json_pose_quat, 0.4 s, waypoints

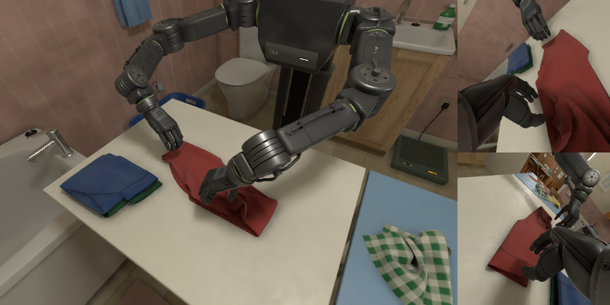R 587 -157 57, 1 8 -100, 9 99 8, 34, tips 13 16 104, 18 62 105, 4 63 105, -11 63 103, -23 65 91. L 668 85 63, 2 3 -100, -31 95 2, 33, tips 12 -17 105, 18 -62 106, 4 -62 106, -11 -62 102, -23 -64 92. Base. Camera 923 292 540, -57 -41 -71, -57 82 -2
{"right": {"position": [0.587, -0.157, 0.057], "rotation": [0.002, 0.044, 0.998, 0.042], "gripper": 0.034, "thumb": [0.013, 0.016, 0.104], "index": [0.018, 0.062, 0.105], "middle": [0.004, 0.063, 0.105], "ring": [-0.011, 0.063, 0.103], "little": [-0.023, 0.065, 0.091]}, "left": {"position": [0.668, 0.085, 0.063], "rotation": [0.012, -0.155, 0.988, 0.012], "gripper": 0.033, "thumb": [0.012, -0.017, 0.105], "index": [0.018, -0.062, 0.106], "middle": [0.004, -0.062, 0.106], "ring": [-0.011, -0.062, 0.102], "little": [-0.023, -0.064, 0.092]}, "base": [0.000, 0.000, 0.000]}

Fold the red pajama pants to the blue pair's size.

{"right": {"rotation": [0.003, 0.044, 0.998, 0.042]}, "left": {"position": [0.658, 0.112, 0.055], "rotation": [0.026, -0.088, 0.996, -0.021], "middle": [0.004, -0.061, 0.106], "little": [-0.023, -0.063, 0.091]}}
